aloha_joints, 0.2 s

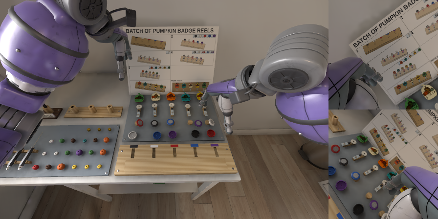R joints 73 44 -33 136 57 -107 39, 416 -147 165, -14 -9 -99, 92 37 -16, 96, tips 15 -12 123, 23 106 124, 6 106 125, -10 40 66. L joints 90 28 -37 109 39 -109 44, 563 125 236, -1 0 -100, -100 0 1, 96, tips 15 12 123, 21 -106 124, 4 -106 125, -13 -107 122. Torso joints 388. Base. Head 0 50. Camera 177 0 477, 64 0 -77, 0 -100 0
[1.578, 0.487, -0.651, 1.905, 0.674, -1.906, 0.775, 1.00, 0.015, 0.012, 0.123, 0.021, -0.106, 0.124, 0.004, -0.106, 0.125, -0.013, -0.107, 0.122, 1.278, 0.776, -0.578, 2.376, 0.996, -1.862, 0.685, 1.00, 0.015, -0.012, 0.123, 0.023, 0.106, 0.124, 0.006, 0.106, 0.125, -0.010, 0.040, 0.066, 0.388, 0.000, 0.000, 0.000, 0.000, 0.873]

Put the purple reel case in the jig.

[1.578, 0.487, -0.650, 1.905, 0.674, -1.906, 0.775, 1.00, 0.015, 0.012, 0.123, 0.021, -0.106, 0.124, 0.004, -0.106, 0.125, -0.013, -0.107, 0.122, 1.296, 0.723, -0.639, 2.259, 1.094, -1.759, 0.378, 1.00, 0.015, -0.012, 0.123, 0.023, 0.106, 0.124, 0.006, 0.106, 0.125, -0.010, 0.040, 0.066, 0.388, 0.000, 0.000, 0.000, 0.001, 0.873]
